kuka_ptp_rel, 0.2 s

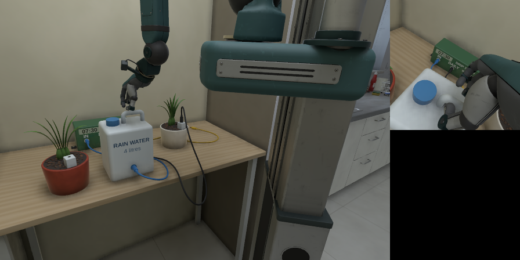R joints 25 45 137 -40 27, 450 -153 237, 18 22 -96, 68 -73 -4, 22, tips 17 21 107, 17 73 107, 7 43 74. Torso joints 894. Base. Camera 86 575 466, 14 -92 -35, -98 -17 4

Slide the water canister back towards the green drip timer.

PTP_REL {A1 0.02, A2 2.64, A3 -1.25, A4 -1.37, A5 -0.01}
GRIP(13.3)
SET_thumb({thumb_x -0.2, thumb_y 8.3, thumb_z -3.0})
SET_index({index_x 0.8, index_y -7.8, index_z -4.0})
SET_middle({middle_x 0.0, middle_y 0.0, middle_z -2.1})
